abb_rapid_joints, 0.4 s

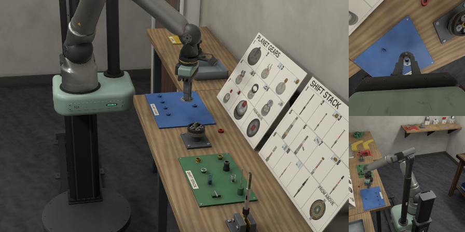R joints -23 26 31 103 -16 55 0, 378 363 87, 0 0 -100, 87 -48 0, 19. Torso joints 515. Base. Camera 2030 -78 865, -87 21 -45, 22 98 3
MoveAbsJ [-22.5,26.0,31.2,103.4,-16.2,54.9,-0.5], vmax, fine, tool0;
g_MoveTo 19.0;
Set_torso [515.4];
Set_base [0.0,0.0,0.0];

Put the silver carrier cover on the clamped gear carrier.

MoveAbsJ [-16.4,36.8,33.4,84.7,-21.1,65.1,-29.3], vmax, fine, tool0;
g_MoveTo 0.0;
Set_base [0.2,-0.2,0.0];
